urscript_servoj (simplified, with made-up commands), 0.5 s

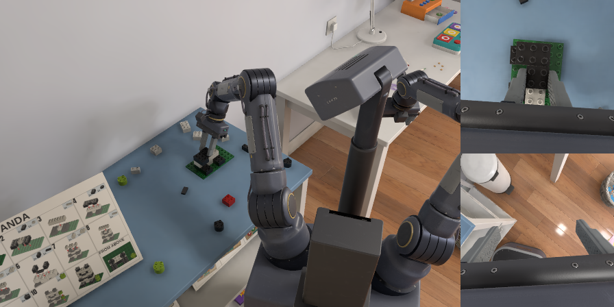R joints -11 21 16 96 -32 53 20, 509 -82 219, 37 13 -92, 33 -95 -1, 110. L joints 2 37 -45 85 -14 66 123, 368 516 70, -37 18 -91, 45 89 0, 30. Torso joints 413. Base. Camera -766 27 1193, 69 24 -68, 30 -95 -3
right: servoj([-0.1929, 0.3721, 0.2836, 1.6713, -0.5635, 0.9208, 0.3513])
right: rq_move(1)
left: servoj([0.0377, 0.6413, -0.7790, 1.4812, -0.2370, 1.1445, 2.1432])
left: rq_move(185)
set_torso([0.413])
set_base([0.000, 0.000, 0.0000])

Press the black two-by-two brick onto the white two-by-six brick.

right: servoj([-0.1935, 0.3752, 0.2836, 1.6673, -0.5636, 0.9229, 0.3509])
left: servoj([0.0552, 0.6643, -0.7724, 1.4799, -0.2266, 1.1232, 2.1405])
left: rq_move(255)
set_base([0.000, 0.000, -0.0003])
